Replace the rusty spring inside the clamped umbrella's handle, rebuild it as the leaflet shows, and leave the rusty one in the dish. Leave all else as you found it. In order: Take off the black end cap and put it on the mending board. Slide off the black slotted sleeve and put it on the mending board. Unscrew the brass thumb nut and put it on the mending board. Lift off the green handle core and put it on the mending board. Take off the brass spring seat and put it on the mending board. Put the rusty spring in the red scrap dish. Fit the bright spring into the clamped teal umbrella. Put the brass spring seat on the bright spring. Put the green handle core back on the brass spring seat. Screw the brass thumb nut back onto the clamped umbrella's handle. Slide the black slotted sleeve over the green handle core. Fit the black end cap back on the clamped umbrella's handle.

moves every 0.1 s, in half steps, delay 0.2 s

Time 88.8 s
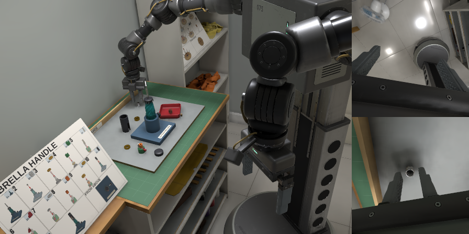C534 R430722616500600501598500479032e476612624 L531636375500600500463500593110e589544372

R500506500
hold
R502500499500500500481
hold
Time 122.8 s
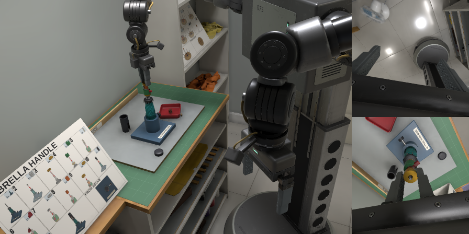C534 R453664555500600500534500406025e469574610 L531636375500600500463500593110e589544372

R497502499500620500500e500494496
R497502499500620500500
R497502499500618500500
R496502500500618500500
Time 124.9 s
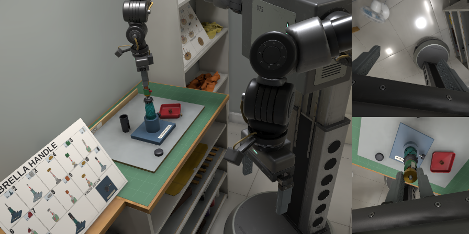C534 R452664555500600500484500599025e469574610 L531637375500600500463500593110e589544372

R500502500500498500500
R500500500500490500500
R500500500500452500500
R500500500500410500500e501490497
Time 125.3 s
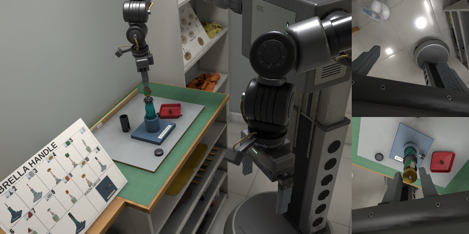C534 R452664555500600500484500599033e469574610 L530636375500600500463500593110e589544372

R499500498500388500500
R499498498500380500500
R502500499502380499500e500488496
R502498499500378500500
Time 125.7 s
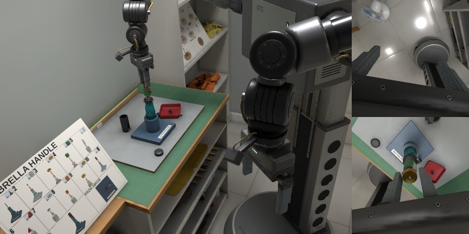C534 R452664555500600500431500572033e469572609 L531636375500600500463500593110e589544372

R502498499500380500500
R500498500500382500500e501488493
R500500500500380500500
R500500500500380500500
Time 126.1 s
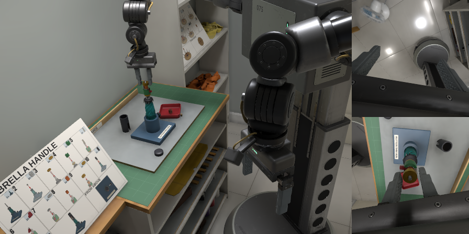C534 R452664555500600500400500496033e469570608 L531637375500600500463500593110e589544372

R502500499500378500500e502486495
R501500502500378500500
R501498502500380500500
R503500501500380500500e499506503
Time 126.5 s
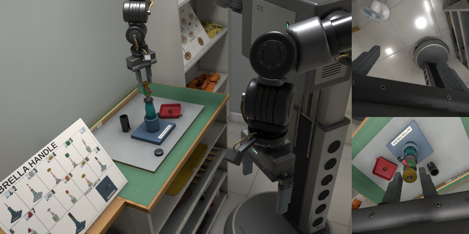C534 R452664555500600500435500424033e469568607 L530637375500600500463500593110e589544372

R500500500498382501500
R501500502498380501500
R501500502500380500500
R501500502500378500500
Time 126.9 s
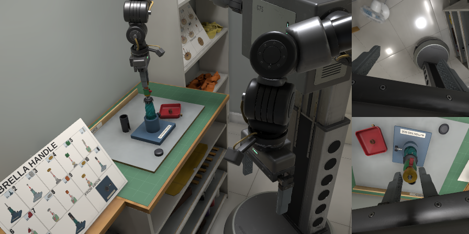C534 R452664555500600500522500403033e469568608 L530636375500600500463500593110e589544372

R500500500500380500500e499504503
R500498500500380500500
R498500501500382500500
R498500501500382500500
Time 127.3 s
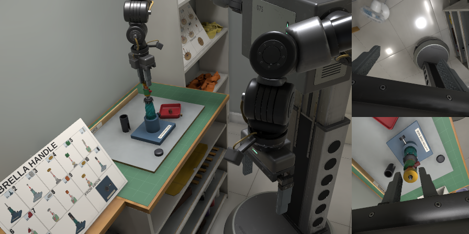C534 R453664555500600500588500452033e469568608 L531636375500600500463500593110e589544372

R500500500500380500500
R500498500500378500500
R500498500500380500500e500508504
R500498500500380500500
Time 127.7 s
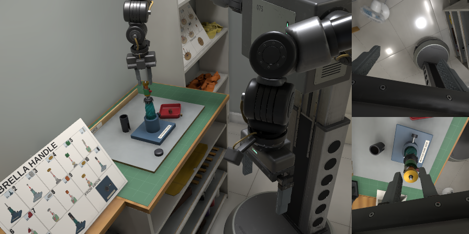C534 R452664555500600500598500522033e469568608 L530636375500600500463500593110e589544372

R500500500500380500500
R498500501500386500500
R500500500500426500500
hold
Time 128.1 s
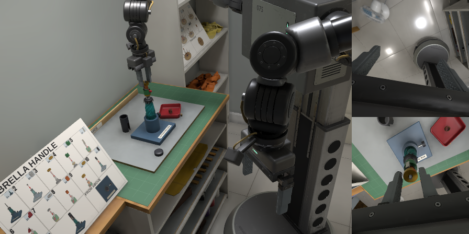C534 R452664556500600500541500591033e469568608 L530636375500600500463500593110e589544372

R500500500500494500500
R500500500500500500485
hold
hold
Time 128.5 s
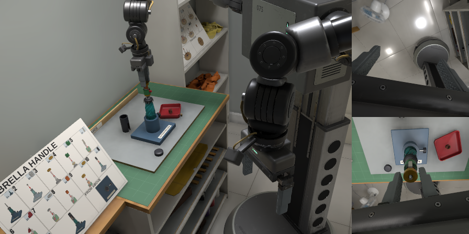C534 R452664555500600500528500596033e469568608 L531636375500600500463500593110e589544372

hold
R500500500500508500500e501494497
R501500502500546500492e500498500
R501500502500588500500
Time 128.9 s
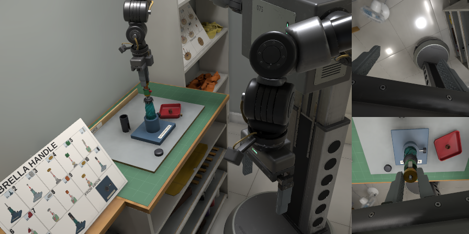C534 R452664555500600500530500595025e470568608 L531636375500600500463500593110e589544372

R501500502500614500500
R500500500500620500500
R500500500500622500500e499506503
R502500499500620500500
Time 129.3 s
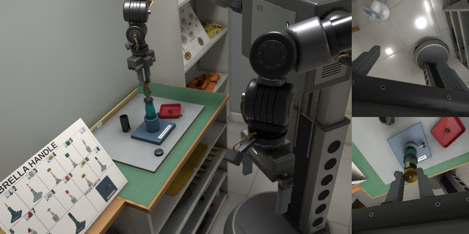C534 R452664556500600500578500562025e469570609 L530637375500600500463500593110e589544372

R502500499500622500500
R502500499500620500500
R500500500500620500500e500506504
R499500498500620500500
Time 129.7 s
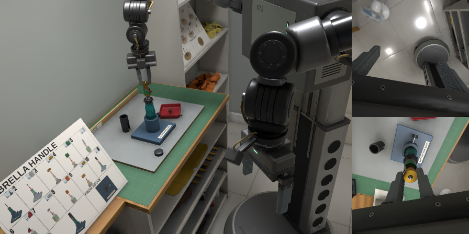C534 R452664556500600500597500474025e469572609 L530636375500600500463500593110e589544372

R499500498500620500500
R499500498500622500500
R499500498500620500500e499504503
R499500498500620500500
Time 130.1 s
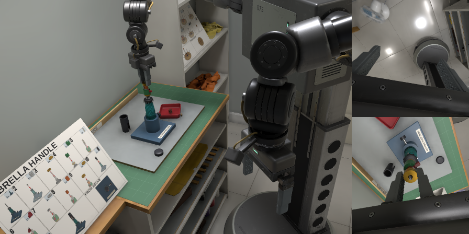C534 R453664555500600500555500416025e469573610 L531636375500600500463500593110e589544372

R497500499500622500500e501490497
R497500499500622500500
R497500499501620502500e500494496
R497500499501620502500
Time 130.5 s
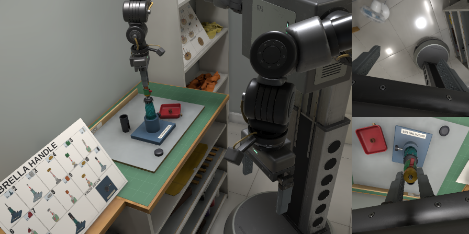C534 R453664555501600500475500403025e469573609 L531636375500600500463500593110e589544372

R497500499500620500500
R497500499500622500500e499506503
R498500501500620500500e502490499
R498500501500620500500e502486495
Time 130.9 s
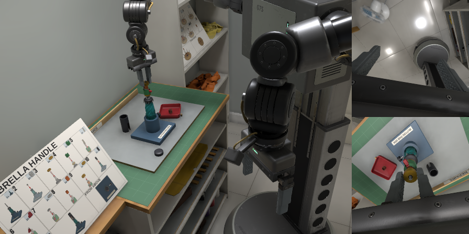C534 R453664555500600500407500463025e469574610 L531636375500600500463500593110e589544372

R498500501500622500500
R498500501500620500500
R498500501500622500500e499508503
R499500503500620500500
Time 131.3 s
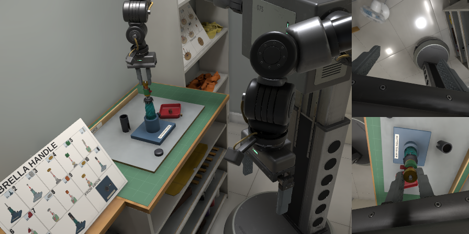C534 R452664555500600500406500534025e469573610 L531637375500600500463500593110e589544372

R499500503500622500500
R499500503500612500500e500506500
R499500503500574500500
R501500502500532500500
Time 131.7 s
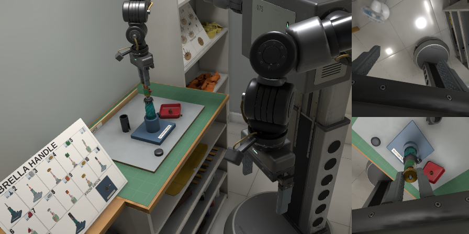C534 R452664555500600500470500595025e469575610 L531637375500600500463500593110e589544372

hold
hold
hold
R501500502500500500510
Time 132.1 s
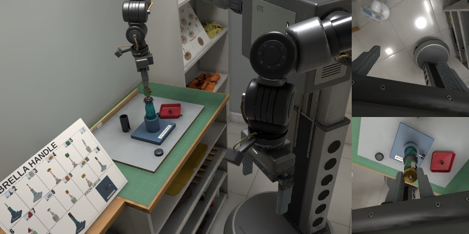C534 R452664555500600500484500599025e469575610 L530637375500600500463500593110e589544372

R501500502500500500507
hold
R500500500
R499500498500474500500
R499500498500430500500
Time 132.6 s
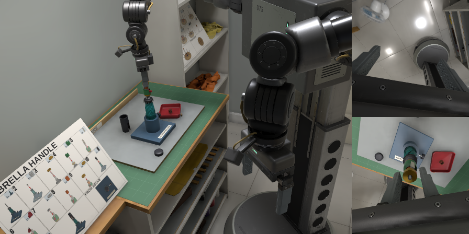C534 R452664556500600500484500599032e469575610 L530636375500600500463500593110e589544372

R499500498500394500500
R500498500500382500500e501488493
R500498500500380500500
R502500499500380500500
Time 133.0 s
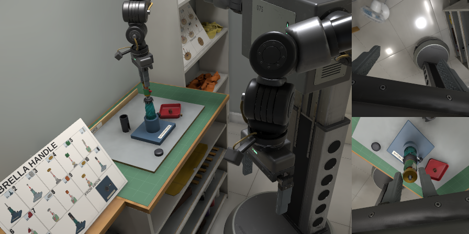C534 R452664555500600500438500578032e469574610 L530637375500600500463500593110e589544372

R502500499500380500500e501490497
R502500499500380500500
R500498500500380500500
R503500501500380500500e501492497
